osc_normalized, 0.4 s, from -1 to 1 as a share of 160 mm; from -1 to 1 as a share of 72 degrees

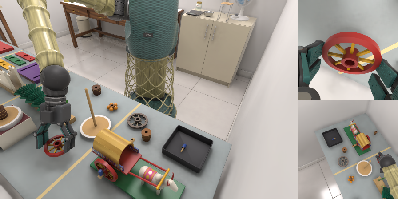R 980 -251 64, 51 -2 -86, 6 100 1, 88. Camera 1322 95 581, -77 -6 -64, -8 100 2

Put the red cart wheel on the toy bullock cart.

[0.078, 0.031, 0.532, 0.158, -0.061, -0.293, -0.39]
